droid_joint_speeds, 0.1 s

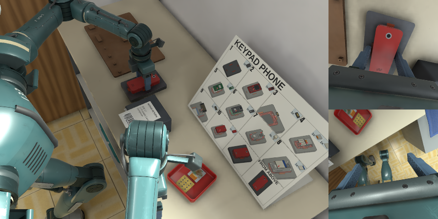R joints 94 45 -64 115 -74 115 -106, 374 -182 220, 0 0 -100, 0 -100 0, 110. L joints 83 64 -87 108 86 -88 61, 432 304 34, 0 0 -100, 29 -96 0, 58. Torso joints 256. Base. Camera 348 -430 841, 13 58 -80, 98 -21 0

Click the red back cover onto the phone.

[0.00, 0.00, 0.00, 0.00, 0.00, 0.00, 0.00, 0.00, 0.06, 0.00, 0.05, 0.01, 0.06, -0.09, 0.00, 0.43, 0.000, 0.000, 0.000, 0.00]
